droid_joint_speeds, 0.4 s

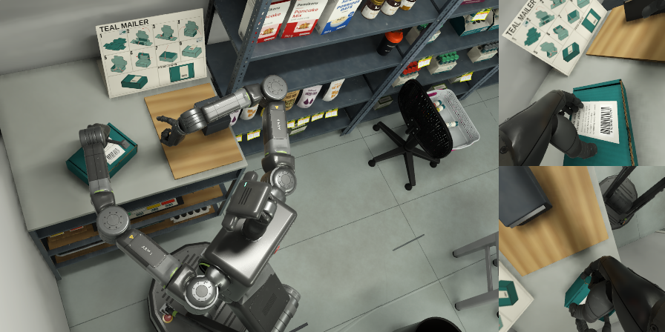R joints 106 54 -97 121 79 -77 -104, 481 -215 1041, 87 -4 -50, -49 15 -86, 34, tips 15 13 124, 15 81 126, 7 43 74, -10 40 66, -21 39 60. L joints 90 0 -90 42 97 -60 -23, 621 -54 952, -2 14 -99, -48 87 13, 73, tips 15 -3 124, 21 -91 126, 4 -91 126, -13 -92 122, -27 -91 108. Torso joints 302. Base. Camera 29 537 2620, 6 -46 -88, -82 -53 22

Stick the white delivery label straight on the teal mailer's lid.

[0.00, 0.00, 0.00, -0.01, 0.00, 0.00, -0.01, 0.65, 0.000, 0.000, 0.000, 0.000, 0.000, 0.000, 0.000, 0.000, 0.000, 0.000, 0.000, 0.000, 0.000, 0.000, 0.000, -0.02, -0.10, 0.02, -0.19, 0.04, -0.08, 0.01, 0.24, 0.000, 0.000, 0.000, 0.000, 0.000, 0.000, 0.000, 0.000, 0.000, 0.000, 0.000, 0.000, 0.000, 0.000, 0.000, 0.000, 0.000, 0.000, 0.000]
